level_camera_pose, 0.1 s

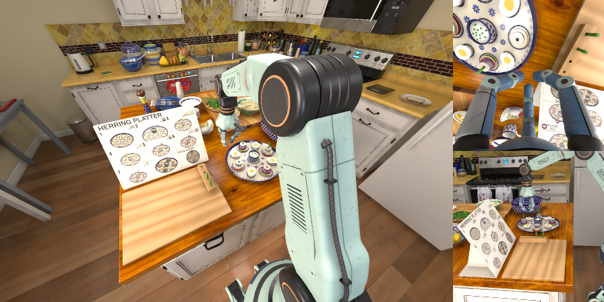R 4 447 528, 1 100 0, -98 1 -20, 17, tips 0 -17 147, 15 8 146, -14 8 146. Base. Camera 616, 0 70 72, 100 0 0
R501612382501600500402501480017t500500500i500500500m500500500 B500500500

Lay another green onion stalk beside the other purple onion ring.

R493613372500600500402500480018
